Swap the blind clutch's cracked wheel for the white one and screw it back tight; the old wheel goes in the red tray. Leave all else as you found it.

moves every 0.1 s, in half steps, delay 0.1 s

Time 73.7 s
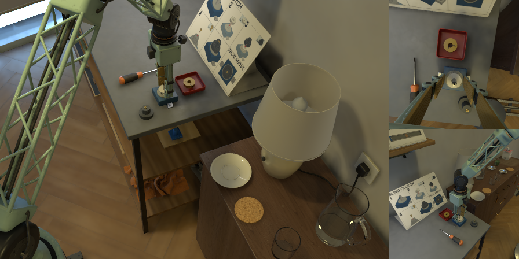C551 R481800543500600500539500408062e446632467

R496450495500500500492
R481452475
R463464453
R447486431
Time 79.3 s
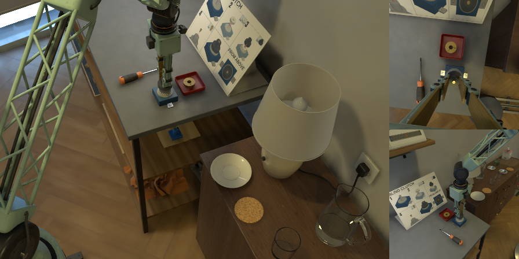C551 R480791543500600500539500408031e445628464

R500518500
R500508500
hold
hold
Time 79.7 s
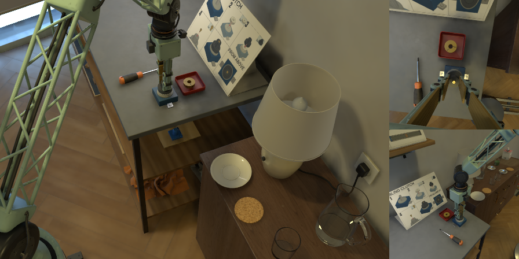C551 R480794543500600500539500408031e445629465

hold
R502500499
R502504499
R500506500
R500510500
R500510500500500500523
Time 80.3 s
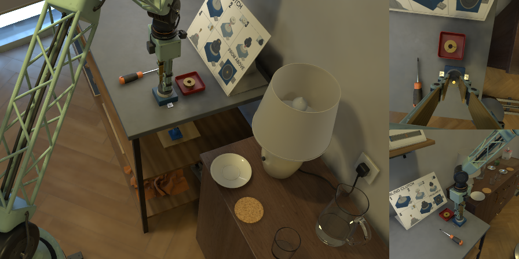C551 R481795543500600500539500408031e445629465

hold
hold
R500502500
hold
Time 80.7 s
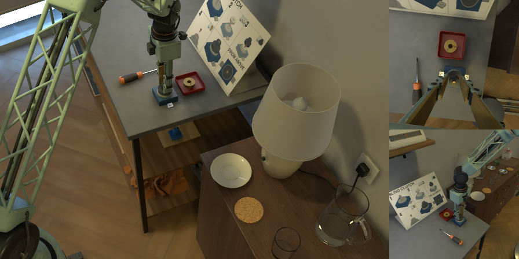C551 R481796543500600500539500408054e446630465

hold
hold
hold
R499482498
R498464501501500497508
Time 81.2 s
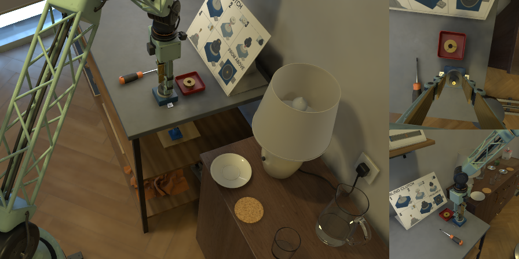C551 R481796543500600500539500408054e446630465

R489444505506498489500
R479442511509498479500
R471456514512498471500
R468476517514498466500
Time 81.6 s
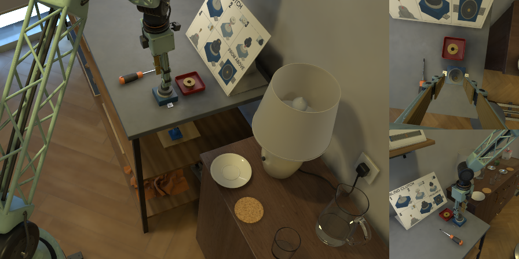C551 R477784545512599506540501408062e436620459

R470490517515498468500
R469492515513498473500
R476496514512498476500
R475498513510498476500
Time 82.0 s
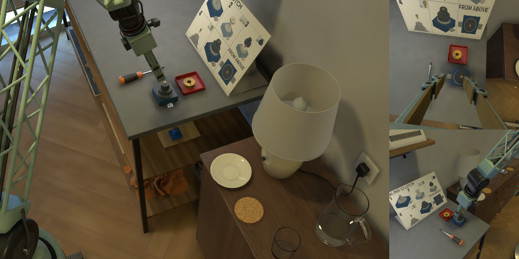C551 R471783548531594517541502409062e424615458

R477500512510498476500
R477500512510498476500
R477500512510498476500
R477500512512498476500
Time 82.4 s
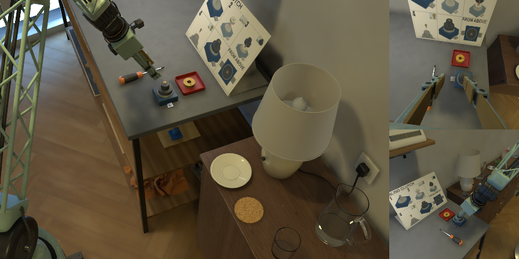C551 R466783550546586524543502410062e415615461

R476504514512498476500
R472504516514498470500
R468504517517498467500
R465506521518498464500
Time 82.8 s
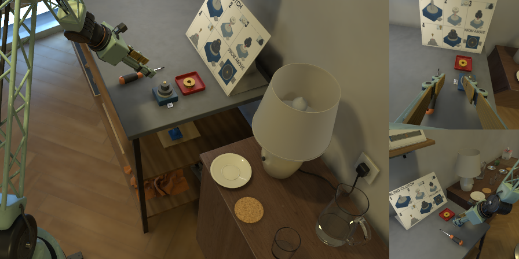C551 R460783553560573533545503411062e404619467

R465510521517498463500
R463514520517498463500
R465514519517498463500
R466518518517498463500
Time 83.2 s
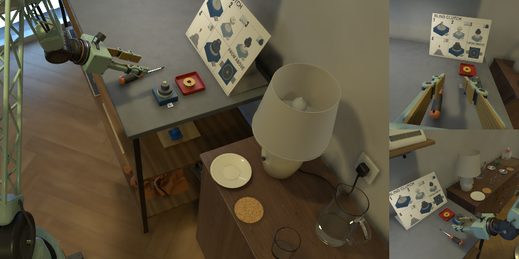C551 R453786557575551542548502412062e391632479

R466520518519498462500
R466522516519498462500
R466528516517498463500
R468540516518498464500
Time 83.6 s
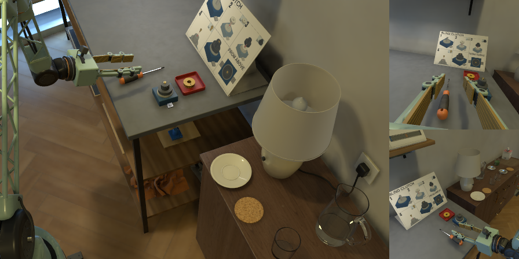C551 R446790560583529548550502413062e381647489

R470552512515498468500
R483550507510500476500
R494538502
R502520499
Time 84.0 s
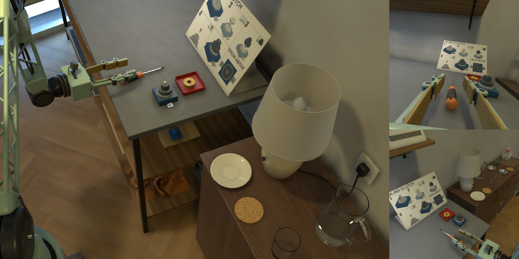C551 R441800563586509550550500414062e371675502

R501508497
R501500497500498500500
hold
R502500499
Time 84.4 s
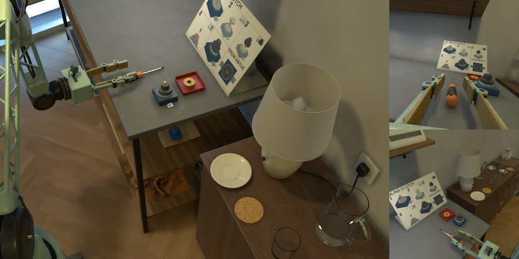C551 R441801563586509551551500414062e371676502

R500502500
R500510500
R500520500
R500534500
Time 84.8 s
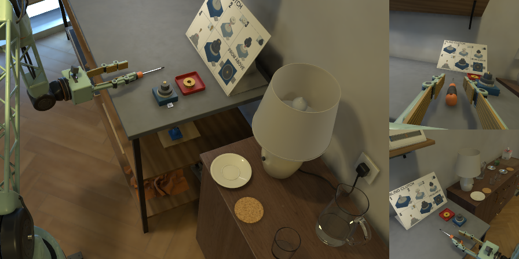C551 R441803563586509551551500414062e371678503

R500544500
R500540500
R501528502500500500500
R500514500
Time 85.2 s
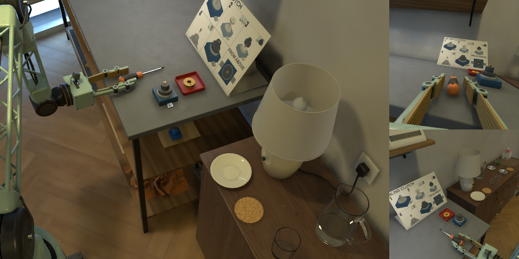C551 R441810563586508551551500414062e370686506

hold
hold
R500500500500500500460
R500500500500500500460
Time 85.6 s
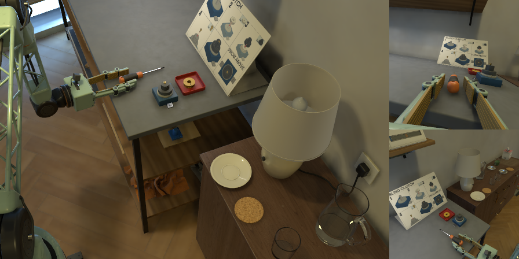C551 R441811563586509551551500414062e370686506

R500500500500500500460
hold
R500500500500500500460
R500500500500500500463
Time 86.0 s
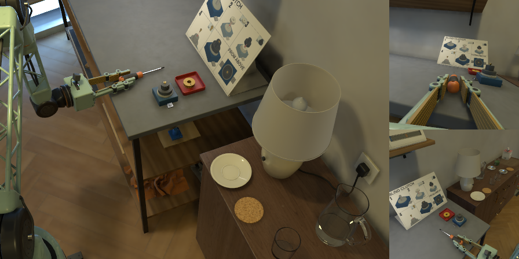C551 R441811563586509551551500414032e370687506

hold
hold
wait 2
R500484500
R501466497499500503500
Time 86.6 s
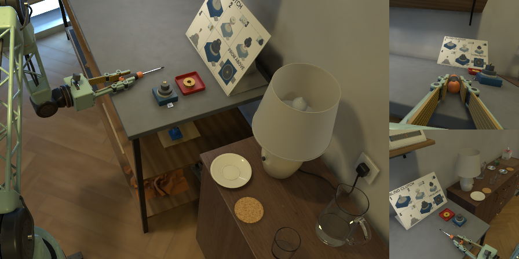C551 R441810563586508551551500414031e370686506

R503438492495500509500
R504418488491500515500
R506412482488502518500
R507418480487502521500
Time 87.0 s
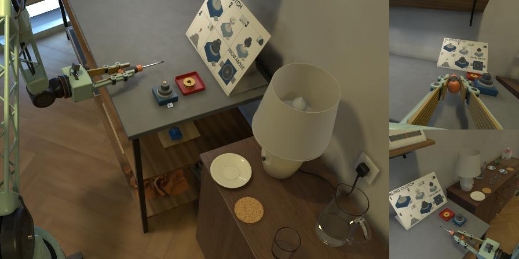C551 R441795560584519551552500414031e373663497

R509424481489502520500
R513426479488502522500
R514428481486502523500
R515428483486500523500
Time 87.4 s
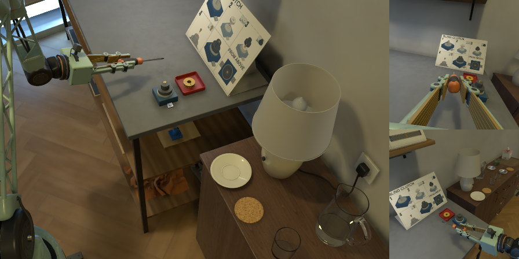C551 R443781557581534548551500414031e378643485

R516426482486500523500
R523426482485500526500
R523426482484500528500
R519440488488500522500
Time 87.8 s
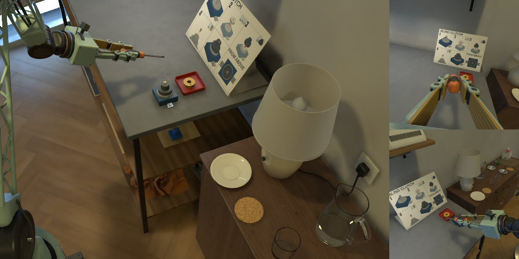C551 R448764552572555543552499414031e390614461

R510470494494500511500
hold
R500502500501500497500
hold
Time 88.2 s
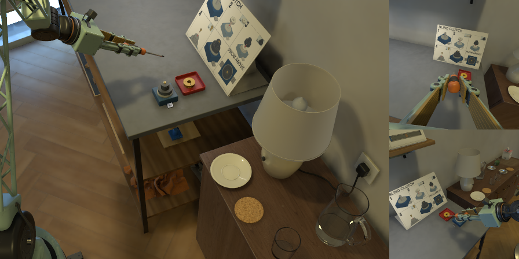C551 R449760551569560541552499415031e392609455

hold
R506496519497500503500
R513490538495500509500
R527486554490500517500
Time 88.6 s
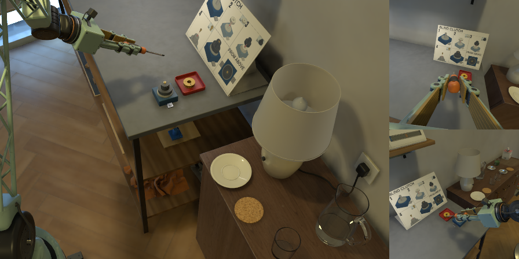C551 R450760554568561540552499414031e393609455

R533478560488500522500
R537476554488498524500
R537476541490496524500
R539478525492496523500
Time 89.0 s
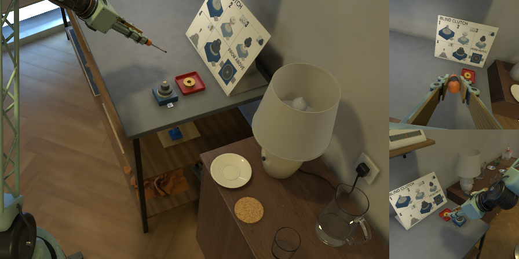C551 R457755566556577531551498414031e403609455

R540480512490498524500
R538480504488498522500
R538480493488498522500
R539482484487498525500
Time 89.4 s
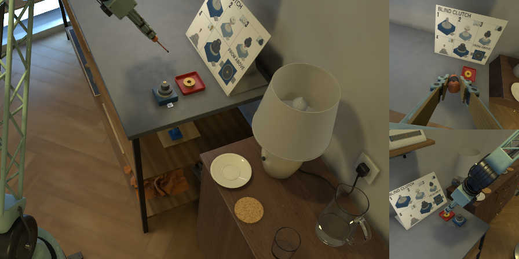C551 R465751567542588524552498415031e413608452

R539484473485500528500
R537484465484500528500
R536484457484500528500
R534486447484498528500
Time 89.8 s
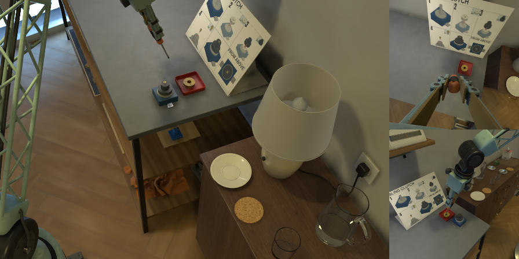C551 R473747561523596514553499415031e424608450

R532490441484498528500
R530492436483500527500
R526494437484500524500
R519498442485500521500
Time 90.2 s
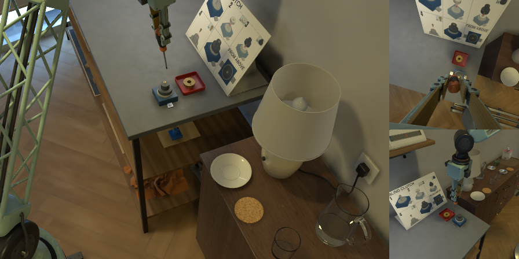C551 R480745548504600504554501416031e434609447

R513510462490500513500
R506526482
R500528496
R499520498
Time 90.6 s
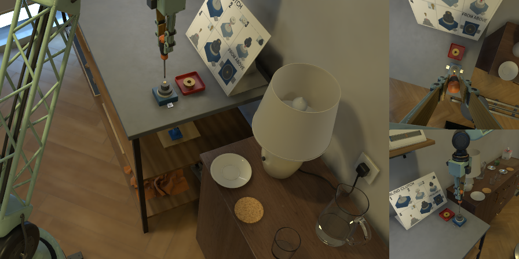C551 R481748544498600500554501416031e438611447

R500508500
hold
hold
R499500498
hold
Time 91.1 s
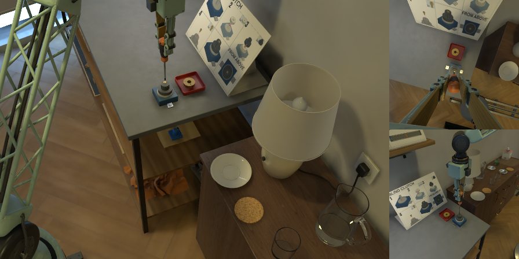C551 R481750544499600500554500416031e438612449

hold
R501504497498500501500
R500510496
R501516497
R500516500500506500500
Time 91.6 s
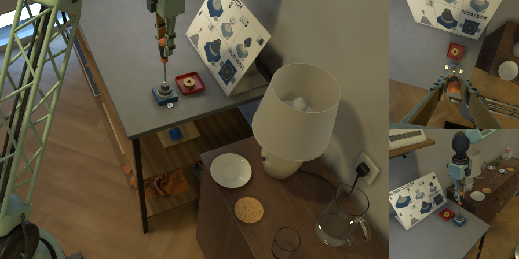C551 R481752543498600499554500416031e439612449

R499512498500536500500
R500508496498566501500
R500508496500582500500
R500508496498586501500
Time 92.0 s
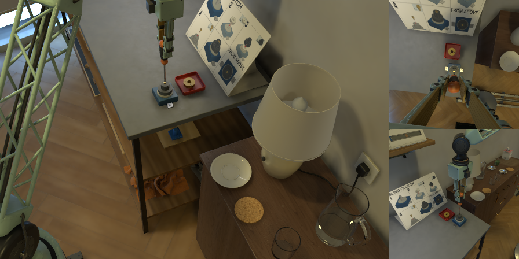C551 R481753543498600500525501403031e439612448

R498508496498586501500
R499508498498584501500
R497508497498584501500
R497508497498584501500
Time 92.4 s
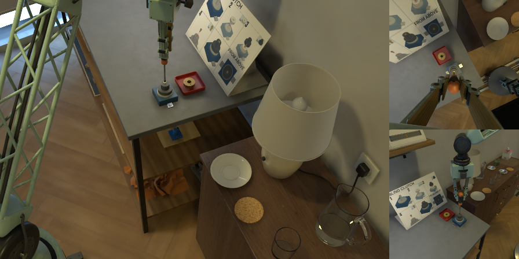C551 R481753542498600501471501404031e439611448

R497508497498582501500
R497508497500582500500
R497508499498582501500
R496508500498582501500
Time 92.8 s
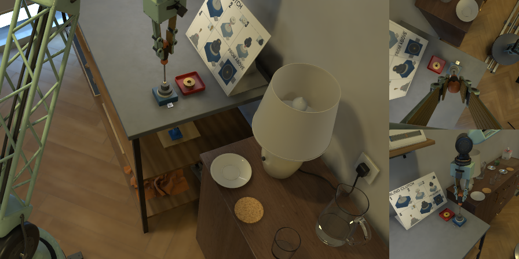C551 R481753542499600503421501438031e438610447

R496508502498584501500
R496508500500584500500
R497508499500582500500
R498508501500582500500
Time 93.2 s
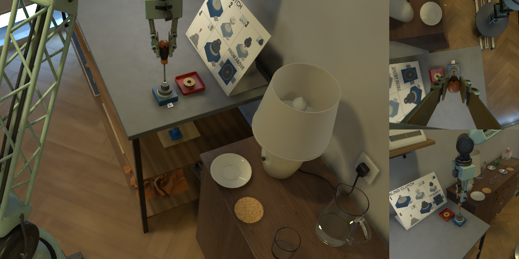C551 R480753542501600503400500502031e437609446

R498508501498582501500
R498508501498582501500
R498508501500582500500
R496508502500582500500
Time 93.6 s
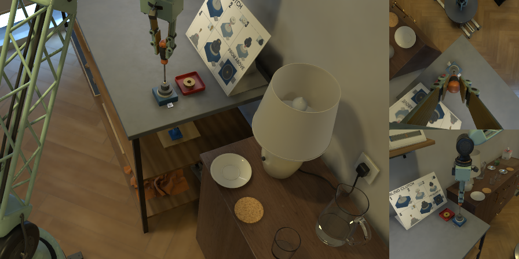C551 R480753542501600502414500552031e437610447

R497508503498584501500
R499508503498584501500
R499508503500582500500
R499508503500582500500
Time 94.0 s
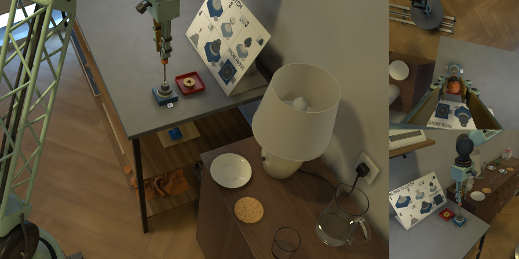C551 R479753542502600501466500594031e436610448

R499508503498582501500
R501508502498582501500
R501508502500582500500
R501508502500582500500
